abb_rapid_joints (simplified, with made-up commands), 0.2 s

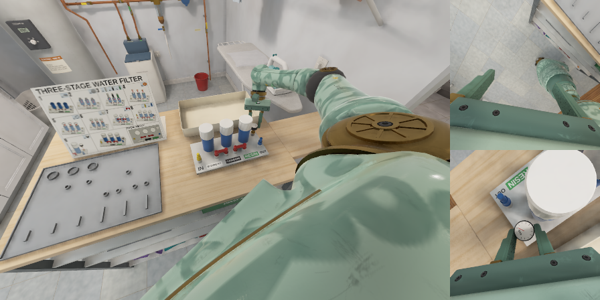R joints 67 64 -81 54 143 -113 -108, 393 -522 75, -29 34 -89, 76 65 0, 34. L joints -17 88 46 115 160 -149 87, 318 466 334, 0 0 -100, 0 -100 0, 110. Torso joints 405. Base. Head -43 52. Camera 99 -51 574, 44 -42 -79, -69 -73 0
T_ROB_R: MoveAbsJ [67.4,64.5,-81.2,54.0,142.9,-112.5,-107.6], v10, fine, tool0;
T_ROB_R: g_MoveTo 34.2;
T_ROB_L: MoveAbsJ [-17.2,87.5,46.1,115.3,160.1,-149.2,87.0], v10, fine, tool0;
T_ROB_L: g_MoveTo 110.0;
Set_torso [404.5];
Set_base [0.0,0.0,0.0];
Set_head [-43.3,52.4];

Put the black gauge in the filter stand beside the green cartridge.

T_ROB_R: MoveAbsJ [66.4,63.5,-81.0,52.7,142.1,-111.5,-109.0], v50, fine, tool0;
T_ROB_R: g_MoveTo 24.4;
Set_base [0.0,-0.1,0.0];
